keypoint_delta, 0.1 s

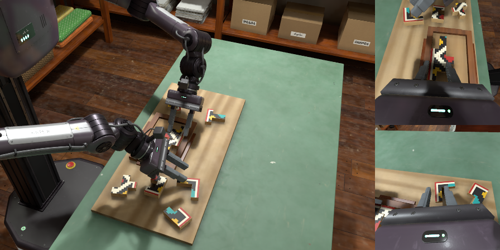R -1 783 619, 77 63 -7, -9 0 -100, 33. L -17 803 800, -22 74 -63, -95 0 33, 43. Base. Camera 1668, 1 70 72, 100 -2 0

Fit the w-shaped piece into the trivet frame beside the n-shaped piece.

R504508500 L499500501491500503510500496 B500500500
